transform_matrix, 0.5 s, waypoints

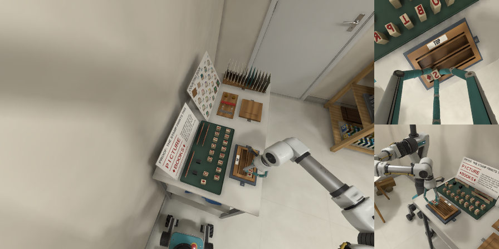R 521 -281 56, 8 3 -100, 39 -92 1, 25, tips 0 -21 199, 13 8 198, -18 10 199. Camera 187 5 935, 53 11 -84, 20 -98 -1
matrix: 0.916 0.394 0.080 0.521 0.393 -0.919 0.027 -0.281 0.084 0.006 -0.996 0.056; gripper: 0.025; thumb: 0.000 -0.021 0.199; index: 0.013 0.008 0.198; middle: -0.018 0.010 0.199

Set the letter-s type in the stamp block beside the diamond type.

matrix: 0.916 0.394 0.076 0.519 0.395 -0.919 0.001 -0.280 0.070 0.029 -0.997 0.052; gripper: 0.021; thumb: 0.000 -0.019 0.198; middle: -0.015 0.007 0.198
